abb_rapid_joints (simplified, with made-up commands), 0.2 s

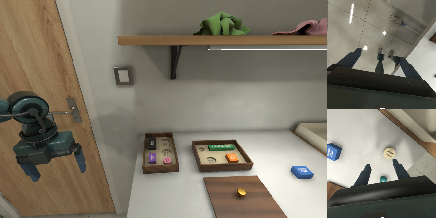R joints 115 116 -102 77 77 -96 17, 171 -723 102, 3 -2 -100, -83 -56 -2, 62. L joints 122 40 -125 103 -68 73 -128, 457 202 162, -1 0 -100, 0 -100 0, 110. Torso joints 402. Base. Camera 118 -22 509, 86 -21 -46, -24 -97 0
T_ROB_R: MoveAbsJ [115.5,116.0,-102.1,76.8,77.0,-95.8,16.7], v10, fine, tool0;
T_ROB_R: g_MoveTo 61.9;
T_ROB_L: MoveAbsJ [122.4,40.4,-125.3,102.9,-67.9,73.4,-128.5], v10, fine, tool0;
T_ROB_L: g_MoveTo 110.0;
Set_torso [402.0];
Set_base [0.0,0.0,0.0];

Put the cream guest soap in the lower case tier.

T_ROB_R: MoveAbsJ [114.7,114.8,-102.6,69.7,76.9,-94.0,12.5], v200, fine, tool0;
T_ROB_L: MoveAbsJ [122.4,40.4,-125.3,102.8,-67.9,73.5,-128.5], v10, fine, tool0;
Set_base [-0.1,0.0,0.0];
